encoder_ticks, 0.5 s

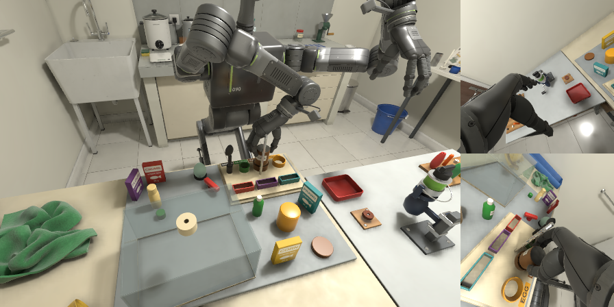R joints 128 -1 -119 100 -61 98 -2, 386 -43 100, 0 -3 -100, -5 -100 3, 39, tips 16 19 124, 24 73 125, 6 73 125, -10 43 56, -22 42 51. L joints 103 54 -47 109 77 -111 46, 465 275 326, 0 0 -100, -100 0 0, 96, tips 15 12 123, 21 -106 124, 4 -106 125, -13 -107 122, -28 -104 102. Torso joints 205. Base. Camera 886 -328 550, -73 25 -64, 31 95 2
3508,2031,695,3184,1349,3161,2026,39,16,19,124,24,73,125,6,73,125,-10,43,56,-22,42,51,3223,2659,1508,3285,2927,790,2570,96,15,12,123,21,-106,124,4,-106,125,-13,-107,122,-28,-104,102,205,0,0,2048

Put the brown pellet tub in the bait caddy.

3475,2037,703,3186,1322,3168,2045,25,17,34,121,23,65,124,6,65,123,-10,42,56,-21,41,51,3225,2659,1509,3284,2928,788,2570,96,15,12,123,21,-106,124,4,-106,125,-13,-107,122,-28,-104,102,204,0,0,2048
